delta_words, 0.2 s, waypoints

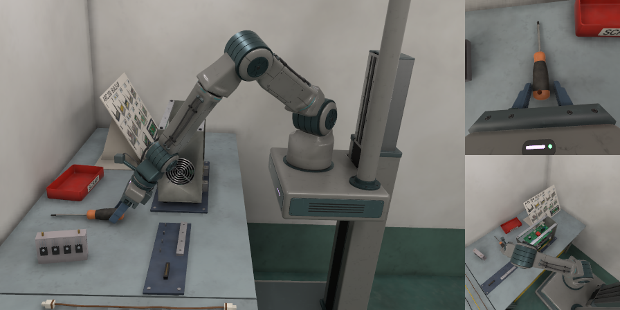R -295 622 1045, -59 81 -2, -4 0 100, 46. Base. Camera 639, 2 38 93, 100 -6 0

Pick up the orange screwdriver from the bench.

R right 0 close 3
